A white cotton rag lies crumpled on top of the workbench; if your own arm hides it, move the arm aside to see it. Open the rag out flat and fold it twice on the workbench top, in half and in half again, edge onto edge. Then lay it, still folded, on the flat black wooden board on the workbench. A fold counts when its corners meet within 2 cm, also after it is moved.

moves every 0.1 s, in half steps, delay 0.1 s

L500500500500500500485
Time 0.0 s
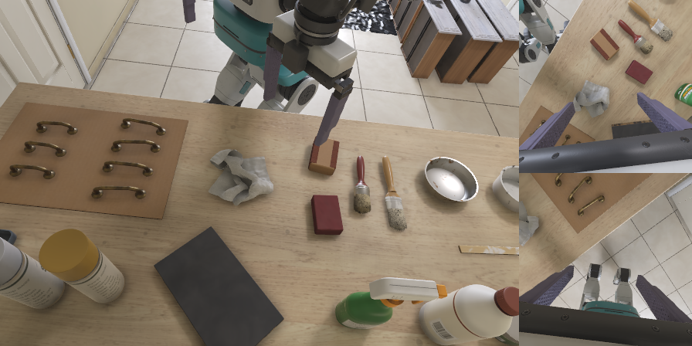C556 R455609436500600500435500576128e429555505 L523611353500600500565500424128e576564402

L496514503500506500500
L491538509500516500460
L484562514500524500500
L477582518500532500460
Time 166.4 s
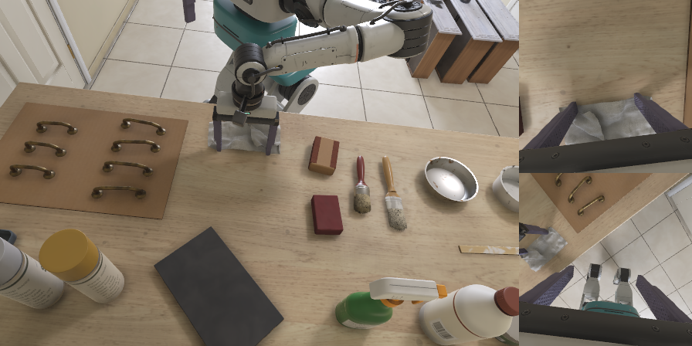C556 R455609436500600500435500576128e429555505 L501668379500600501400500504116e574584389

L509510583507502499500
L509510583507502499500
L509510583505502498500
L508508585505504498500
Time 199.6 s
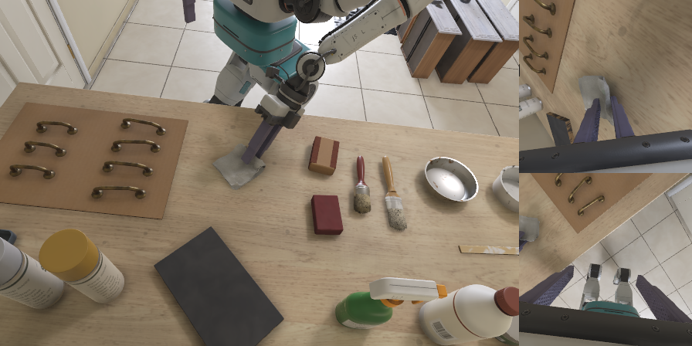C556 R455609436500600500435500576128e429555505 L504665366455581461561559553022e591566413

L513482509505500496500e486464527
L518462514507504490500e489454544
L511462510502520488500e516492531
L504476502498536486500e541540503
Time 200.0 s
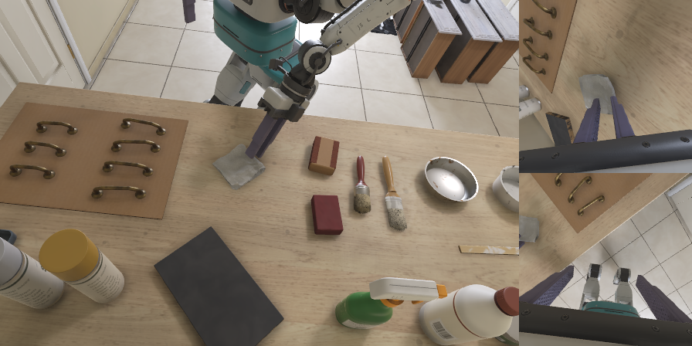C556 R455609436500600500435500576128e429555505 L507660368458584465565555552023e589560418

L497486496495550484500e542560484
L492486494492564480500
L490486493490572479500
L489488490490572479500
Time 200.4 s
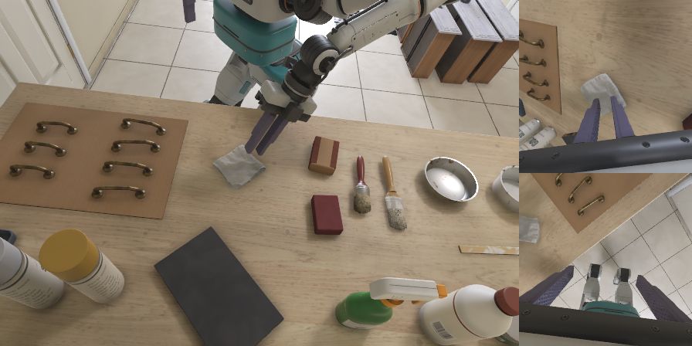C556 R455609436500600500435500576128e429555505 L506656367458588478587546518023e597571416

L490488488490572479500
L490488488489572478500
L490490488490568481500
L492490489491560482500e469546450
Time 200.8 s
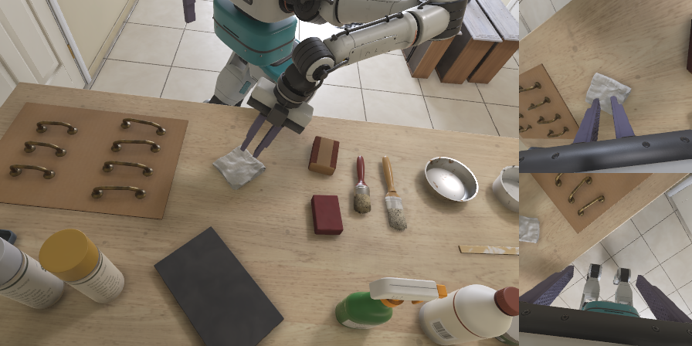C556 R455609436500600500435500576128e429555505 L504653365464593493588532465023e596584405

L494490490490556484500e464520461
L492490489490558484500e455470474
L490488488491564482500
L488486489490570479500
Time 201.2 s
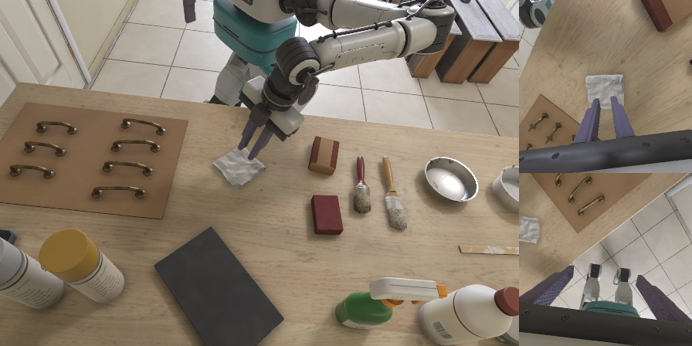C556 R455609436500600500435500576128e429555505 L502651363475597501567518428023e588587396

L486488488490572481500
L488488489490572481500
L489488490490570481500
L491490491492558485500
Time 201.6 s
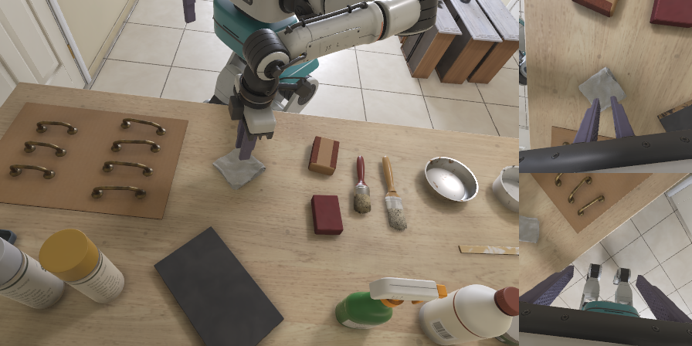C556 R455609436500600500435500576128e429555505 L500648360492600503521505402023e573575393

L493492492495544488500
L497494494497526494500
hold
hold
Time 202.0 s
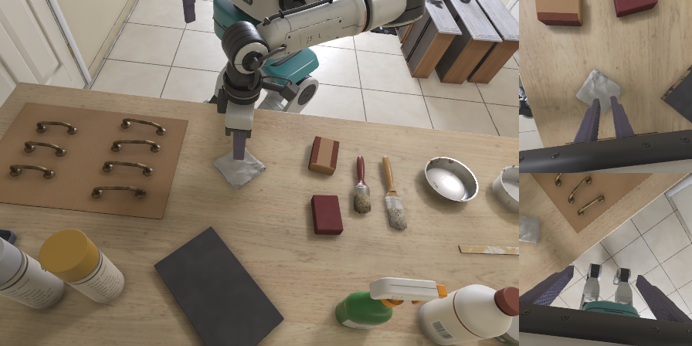C556 R455609436500600500435500576128e429555505 L498646359500600501493501400023e565571392

L499526497496500500500
L498552495494500499500
L499568493493500501500
L499572493
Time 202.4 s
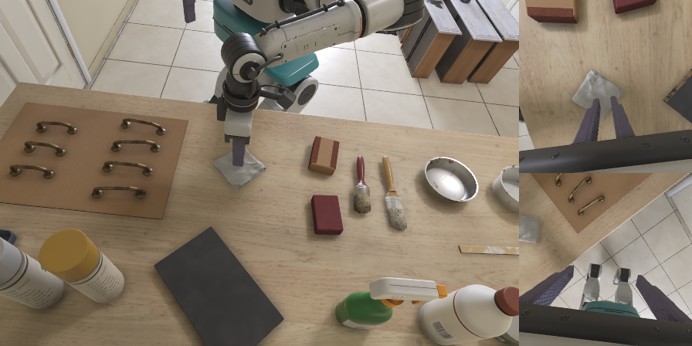C556 R455609436500600500435500576128e429555505 L498654358500600497492497400023e565572391

L499562497497500501500
L498548499
L500534500
L501524498500500500508
